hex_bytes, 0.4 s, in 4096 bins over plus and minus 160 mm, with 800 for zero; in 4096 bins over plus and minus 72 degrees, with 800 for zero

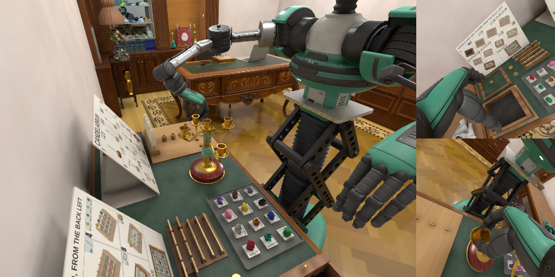R -49 382 760, 1 100 0, 97 -1 22, 27, tips 17 27 124, 24 68 126, 6 69 125, -10 43 56, -22 41 51. L 263 265 241, 1 100 -1, 91 0 40, 96, tips 15 12 123, 21 -106 124, 4 -106 125, -13 -107 122, -28 -104 102. Base. Camera 579, 0 53 85, 100 0 0

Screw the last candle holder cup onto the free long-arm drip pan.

7FC7FF7FF7FE7FE818BDE7F17FE8008017E98018007EF8008057E686D8087E6860800800800800800800000800800800800800800800800800800800800800800800800800800
